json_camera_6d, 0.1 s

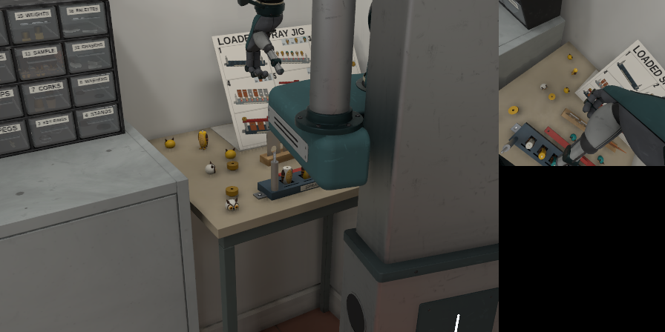R 41 -198 1221, 26 97 -4, -40 14 90, 66, tips 15 -10 123, 22 69 99, 5 72 105. Base. Camera 551, -2 -91 -42
{"arm": {"position": [0.041, -0.198, 1.221], "rotation": [-0.879, 0.217, -0.425, -0.402, 0.142, 0.904], "gripper": 0.066, "thumb": [0.015, -0.010, 0.123], "index": [0.022, 0.069, 0.099], "middle": [0.005, 0.072, 0.105]}, "base": [0.000, 0.000, 0.000]}

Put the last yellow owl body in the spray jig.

{"arm": {"position": [0.040, -0.198, 1.221], "rotation": [-0.879, 0.218, -0.425, -0.402, 0.142, 0.905], "gripper": 0.042, "thumb": [0.013, 0.018, 0.126], "index": [0.023, 0.069, 0.099], "middle": [0.005, 0.072, 0.105]}, "base": [0.000, 0.000, 0.001]}
